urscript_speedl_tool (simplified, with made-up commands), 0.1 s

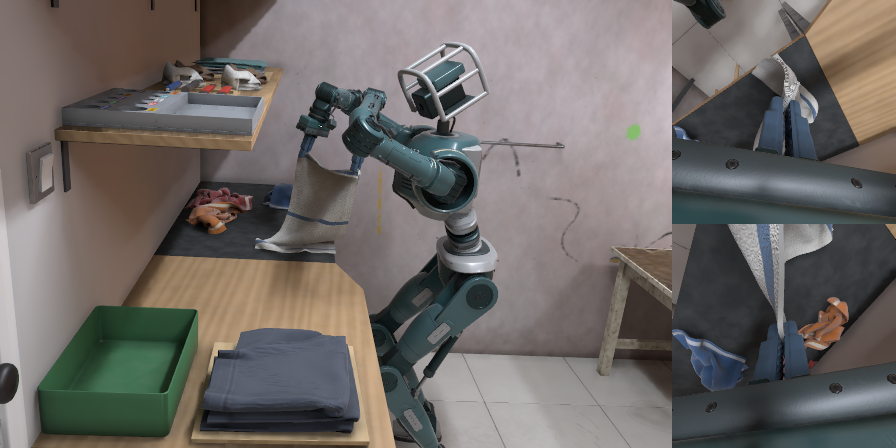R -78 431 2047, -31 95 -2, -65 -23 -73, 4. L 87 428 1888, -18 98 -1, -67 -13 -73, 5. Base. Camera 1516, 2 31 95, 100 -6 0

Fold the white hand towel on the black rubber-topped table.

right: speedl(in_tool([-0.003, -0.075, -0.120, -0.02, 0.00, 0.48]), a=5)
right: rq_move(240)
left: speedl(in_tool([0.022, 0.027, -0.094, -0.09, -0.04, 0.47]), a=5)
left: rq_move(240)
set_base([0.000, 0.000, 0.00])
